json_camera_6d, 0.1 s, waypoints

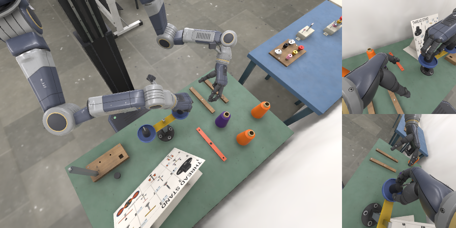R 40 -29 762, 0 40 92, 90 -40 18, 34, tips 15 23 125, 24 71 126, 6 72 125, -10 40 66, -21 39 59. L 169 -116 808, -55 53 64, -38 -85 38, 96, tips 15 11 124, 24 -103 125, 6 -104 125, -10 -40 66, -22 -39 60. Base. Camera 900, -1 -40 -92
{"right": {"position": [0.040, -0.029, 0.762], "rotation": [-0.440, -0.822, 0.362, 0.898, -0.403, 0.176], "gripper": 0.034, "thumb": [0.015, 0.023, 0.125], "index": [0.024, 0.071, 0.126], "middle": [0.006, 0.072, 0.125], "ring": [-0.010, 0.040, 0.066], "little": [-0.021, 0.039, 0.059]}, "left": {"position": [0.169, -0.116, 0.808], "rotation": [-0.743, 0.031, -0.668, -0.375, -0.846, 0.378], "gripper": 0.096, "thumb": [0.015, 0.011, 0.124], "index": [0.024, -0.103, 0.125], "middle": [0.006, -0.104, 0.125], "ring": [-0.010, -0.040, 0.066], "little": [-0.022, -0.039, 0.060]}, "base": [0.000, 0.000, 0.000]}

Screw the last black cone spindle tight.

{"right": {"position": [0.042, -0.029, 0.761], "rotation": [-0.681, -0.672, 0.292, 0.732, -0.628, 0.263], "gripper": 0.026, "thumb": [0.015, 0.030, 0.124], "index": [0.023, 0.066, 0.125], "middle": [0.006, 0.067, 0.125], "ring": [-0.010, 0.040, 0.066], "little": [-0.021, 0.039, 0.059]}, "left": {"position": [0.169, -0.116, 0.809], "rotation": [-0.745, 0.032, -0.666, -0.375, -0.846, 0.379], "gripper": 0.096, "thumb": [0.015, 0.010, 0.124], "index": [0.024, -0.105, 0.125], "middle": [0.006, -0.105, 0.125], "ring": [-0.010, -0.040, 0.066], "little": [-0.021, -0.039, 0.060]}, "base": [0.000, 0.000, 0.001]}
